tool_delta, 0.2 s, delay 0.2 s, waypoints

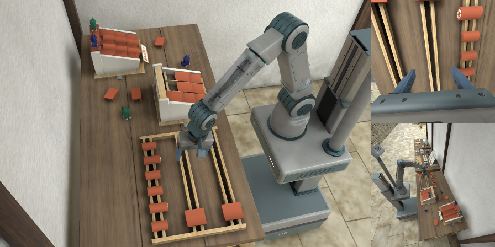R 24 1050 681, -15 99 -2, -97 -15 -17, 80. Base. Camera 1169, 0 79 62, 100 -1 0

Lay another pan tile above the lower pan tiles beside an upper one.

R598504522505501500500 B500500500
